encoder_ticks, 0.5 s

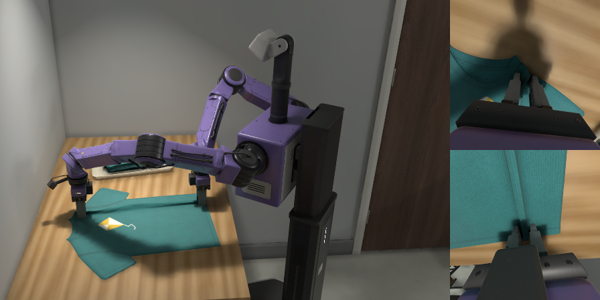R joints 120 -14 67 103 -45 -67 80, 277 136 15, 0 0 -100, 65 -76 0, 23. L joints 115 38 31 62 -27 -77 -114, 609 416 15, 0 0 -100, 65 -76 0, 23. Torso joints 631. Base. Camera -544 1555 1069, 41 -79 -46, -88 -47 3
3417,1889,2809,3217,1535,1290,2956,23,3355,2483,2397,2750,1736,1169,750,23,631,0,0,2048

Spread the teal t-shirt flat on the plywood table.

3415,1886,2806,3212,1538,1288,2954,17,3349,2481,2399,2743,1737,1170,747,17,631,0,0,2048
